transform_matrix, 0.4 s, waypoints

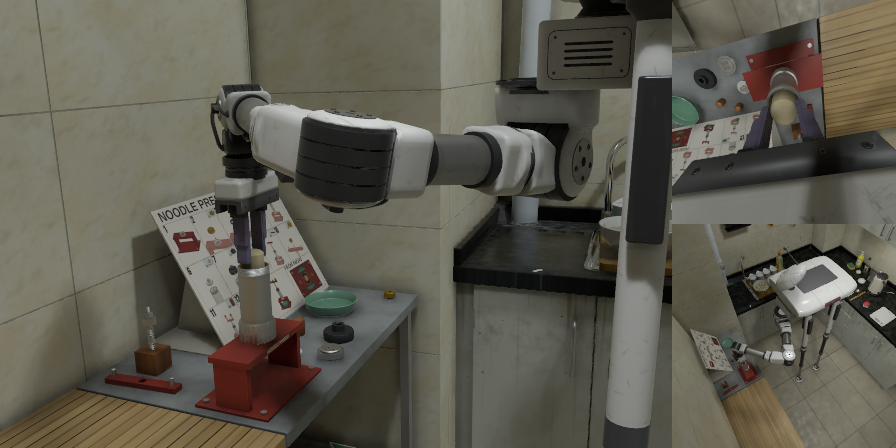R 662 87 231, 0 0 -100, 0 100 0, 33. Base. Camera 126 920 501, 41 -88 -23, -91 -42 -4
matrix: -1.000 -0.005 0.001 0.662 -0.005 1.000 0.000 0.087 -0.001 0.000 -1.000 0.231; gripper: 0.033
base: 0.000 0.000 0.000

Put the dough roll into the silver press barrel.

matrix: -1.000 -0.004 0.003 0.662 -0.004 1.000 0.000 0.087 -0.003 0.000 -1.000 0.223; gripper: 0.050
